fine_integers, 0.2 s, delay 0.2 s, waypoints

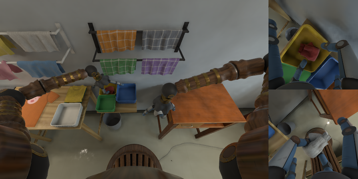R 427 -187 120, 0 0 -100, -99 -16 0, 10, tips 0 -16 175, 115 0 177, 0 13 174, -116 0 177. L 704 243 66, 23 -20 -95, 97 0 23, 78, tips 0 49 178, 143 0 160, 0 -49 178, -143 0 160. Base. Head 0 54. Camera 110 0 860, 58 0 -82, 0 -100 0
42718,-18678,12037,23965,-20289,46,962,0,-1600,17549,11514,2,17707,-39,1323,17423,-11591,-1,17717,70377,24327,6606,20278,19740,310,7818,0,4922,17805,14315,0,15990,0,-4855,17790,-14290,2,15993,0,0,0,-17,9512

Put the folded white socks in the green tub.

42723,-18693,12030,23999,-20285,77,0,0,-1253,17362,11578,2,17692,-49,766,17127,-11552,-1,17734,69689,24602,7950,20369,19822,408,8174,0,5122,17905,14515,0,15772,0,-5055,17890,-14641,2,15703,-3,37,1,-20,9510
